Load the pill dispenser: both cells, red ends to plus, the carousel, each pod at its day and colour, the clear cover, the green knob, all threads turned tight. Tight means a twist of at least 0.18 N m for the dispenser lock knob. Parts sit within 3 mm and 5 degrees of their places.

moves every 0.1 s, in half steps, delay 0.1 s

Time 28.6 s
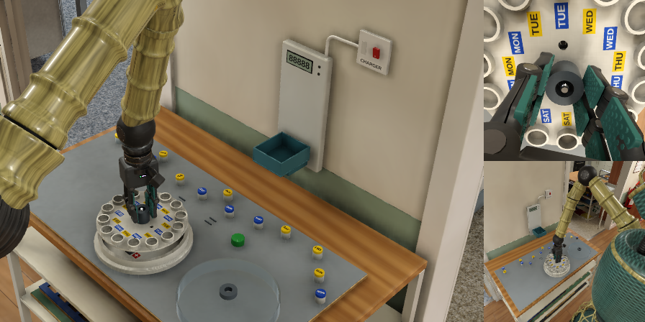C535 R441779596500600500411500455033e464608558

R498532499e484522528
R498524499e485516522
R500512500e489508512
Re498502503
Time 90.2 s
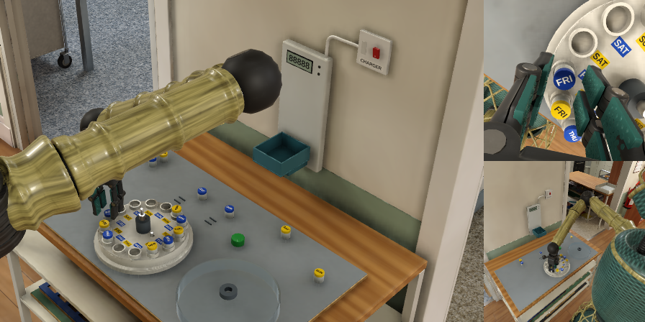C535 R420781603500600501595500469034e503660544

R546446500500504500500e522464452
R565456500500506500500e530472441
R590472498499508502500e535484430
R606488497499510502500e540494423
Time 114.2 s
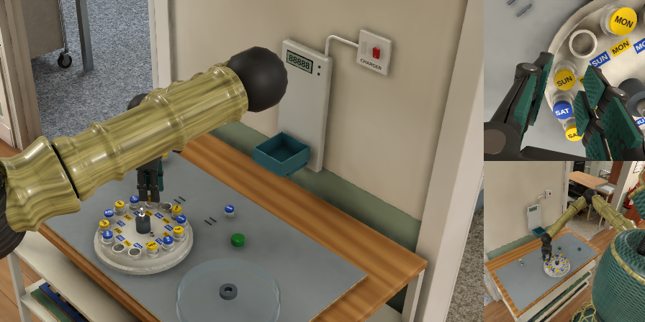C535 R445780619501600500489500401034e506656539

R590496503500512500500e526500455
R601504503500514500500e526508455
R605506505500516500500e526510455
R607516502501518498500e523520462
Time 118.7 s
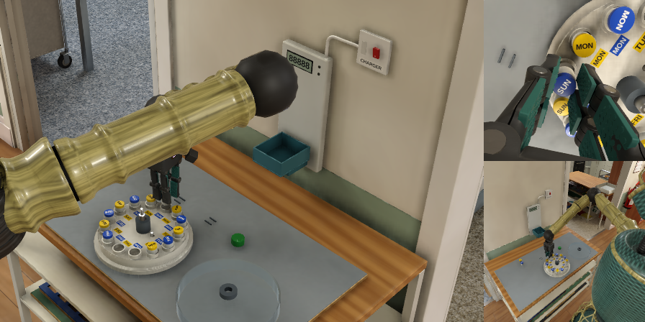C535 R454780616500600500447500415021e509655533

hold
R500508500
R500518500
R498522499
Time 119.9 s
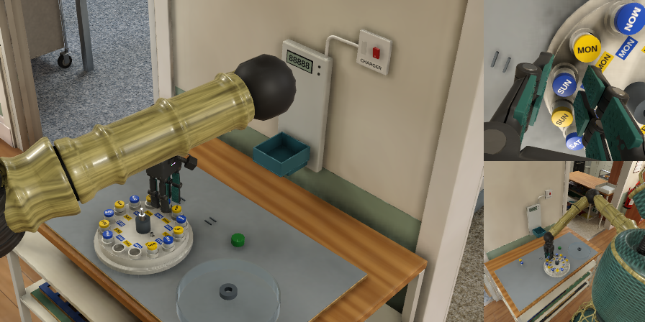C535 R453785616500600500447500415034e509658535

R499470502e502484489
R495464518500496500500e497488501
R489470538500488500500e488492518
R483484565500470500500e477506542
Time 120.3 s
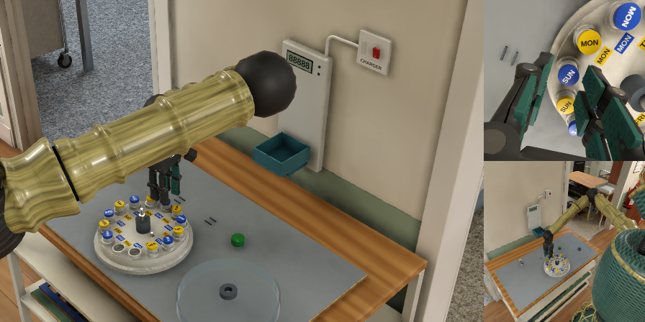C535 R453779618500600500449500414034e509656534

R479498585500452500500e469524556
R476506597500440500500e458528570
R474514600500432500500e453536574
R472516606502428501500e451546573
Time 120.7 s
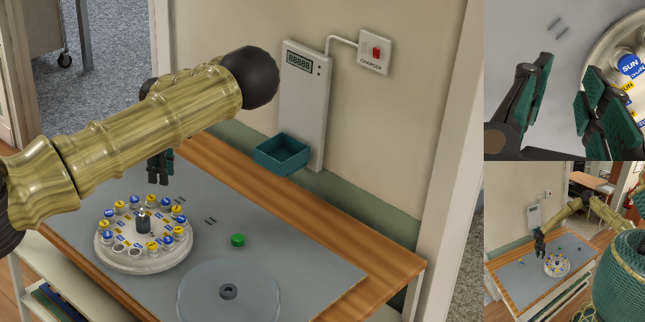C535 R448779637500600499484499401034e502659545

R473520605502428501500e450548567
R474522603503428499500e445550567
R476520600503432499500e444550561
R477518591503444499500e445548557
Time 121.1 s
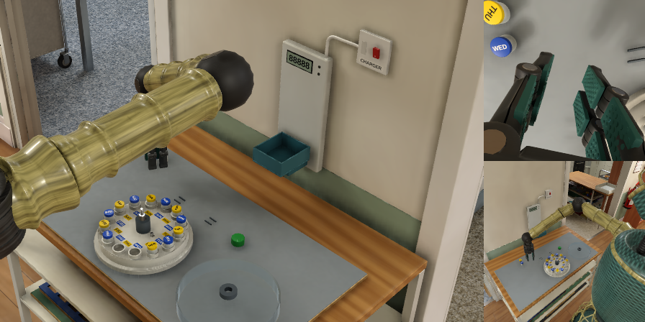C535 R442783659499600499537499407034e491669561

R479516578503460499500
R485512558503478499500
R492510538501490498500
R497504519
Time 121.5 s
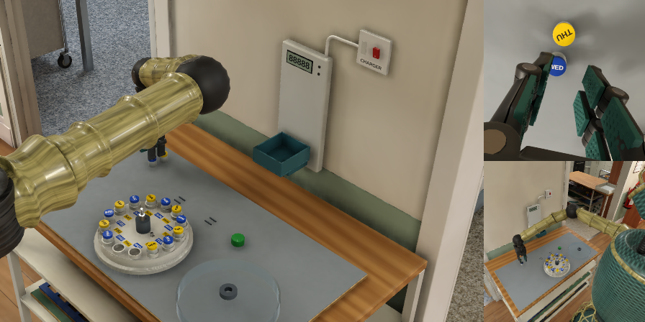C535 R439786674499600499559500420034e480678572

hold
hold
hold
R499518502501514498500
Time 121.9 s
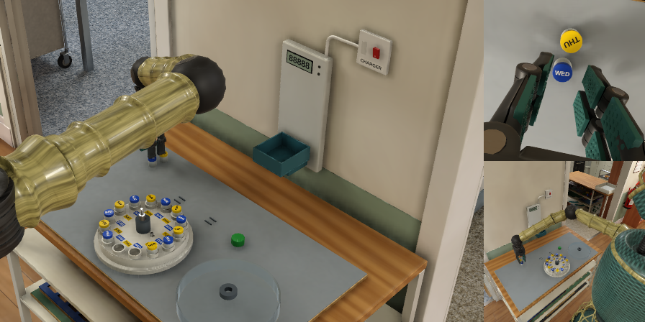C535 R438787676500600500560500420034e477679573

R497534505500524500500e491526506
R497540505500518500500
R499532502500506500482
R498518499
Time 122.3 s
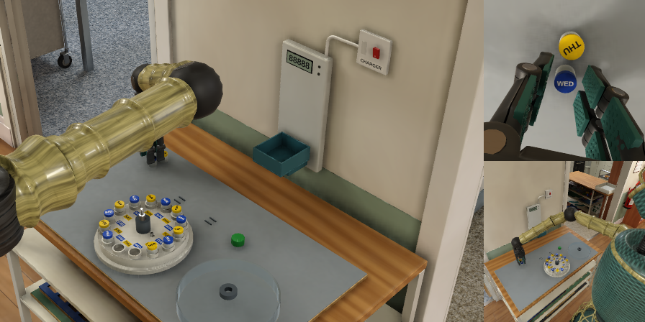C535 R438793677500600500550500413034e476683574

R500504500
hold
R500496500
R500484500
R499468497
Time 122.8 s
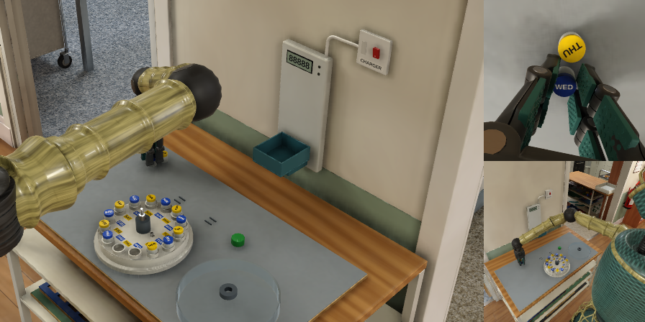C535 R438795677500600500550500414021e475684575

R500452483500502500500e523464484
R498444463500504500500
R502446432500508500500e552444455
R501452405499514502500e565444440
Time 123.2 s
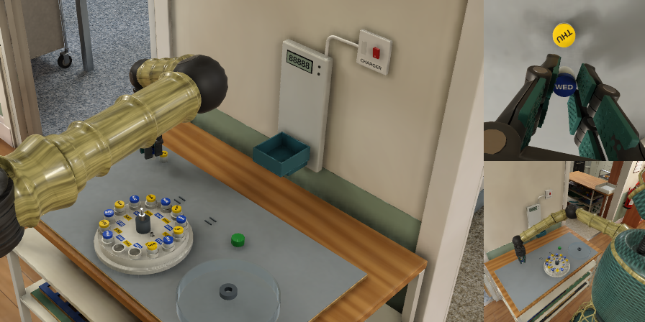C535 R438786673500600500549500413021e480677572

R499460386499520502500e565440433
R499464379497522501500e558438431
R499466379497522501500e555446429
R501466380497524501500e552448426
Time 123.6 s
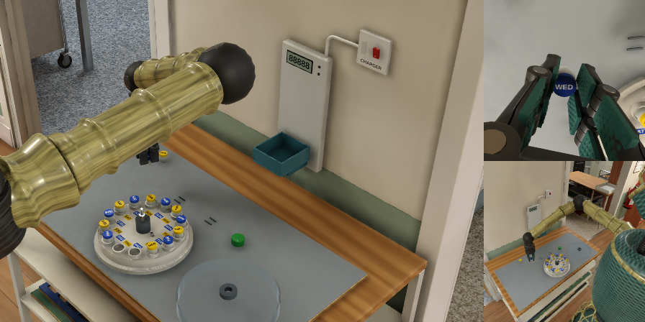C535 R438777650500600501537501407021e493663558

R500466377497524501500e549452424
R501466377497522501500e544456424
R501470377497522501500e540456423
R499476376497524501500e539464420
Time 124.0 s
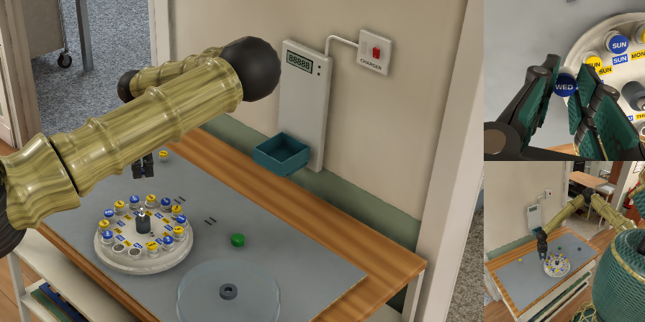C535 R438769624501600501521501402021e504652541

R500484375497524501500e536472421
R500494377497522501500e535482422
R500500389497520501500e531490429
R500506403497518501500e527498439
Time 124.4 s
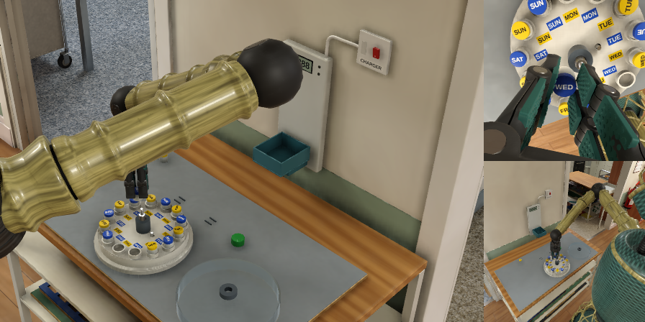C535 R438765598500600501504501400021e511646524

R500518421497516501500e521508454
R500534435497512501500e520518467
R500548447500508500500e516530480
R500554454500506500500e512536489
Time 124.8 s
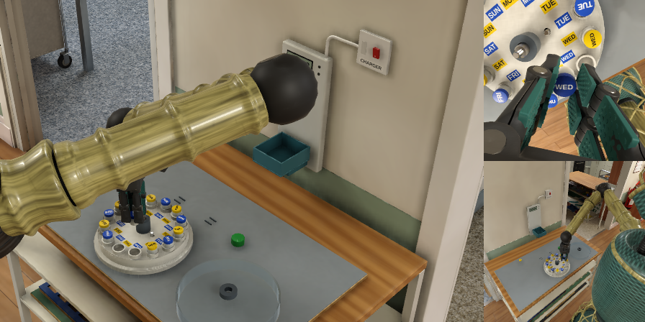C535 R439769580500600500493500400021e516647514

R498546470500504500500e504530501
R500536486e501524506
R499518497e498514506
Re502504501
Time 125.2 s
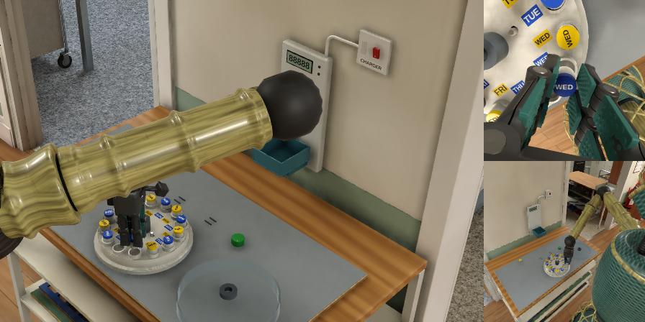C535 R439779573500600500490500401021e518654513

hold
hold
R500510500
R500518500
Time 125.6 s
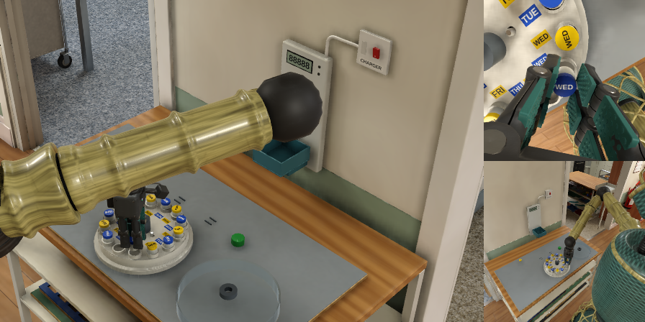C535 R439780573500600500490500401021e518654513

R500522500
R500520500
R500514500
R500508500500500500513
